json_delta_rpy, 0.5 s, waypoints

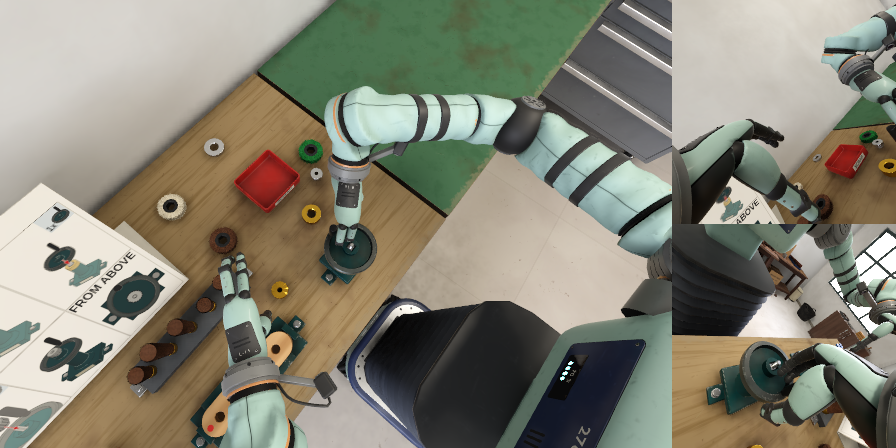R 469 -52 123, -1 0 -100, -54 84 0, 40, tips 13 13 104, 18 66 106, 3 66 105. L 499 141 212, 41 -39 -82, -78 32 -54, 81, tips 13 10 103, 18 -89 104, 3 -90 105. Base. Camera 399 123 710, 13 -26 -96, -77 -64 6

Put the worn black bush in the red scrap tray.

{"right": {"position": {"x": -14.0, "y": 16.3, "z": 0.2}, "rotation": {"roll": 0.0, "pitch": -0.2, "yaw": 0.0}, "thumb": {"thumb_x": -0.4, "thumb_y": -0.7, "thumb_z": 0.1}, "index": {"index_x": -0.2, "index_y": 0.7, "index_z": -0.2}, "middle": {"middle_x": 0.0, "middle_y": -0.4, "middle_z": -0.3}}, "left": {"position": {"x": -0.2, "y": 0.0, "z": 0.0}, "thumb": {"thumb_x": 0.0, "thumb_y": -0.1, "thumb_z": 0.0}, "index": {"index_x": 0.0, "index_y": 0.2, "index_z": 0.1}, "middle": {"middle_x": 0.0, "middle_y": 0.2, "middle_z": 0.0}}, "base": {"forward": 0.2, "left": -0.1, "turn_left": 0.0}}
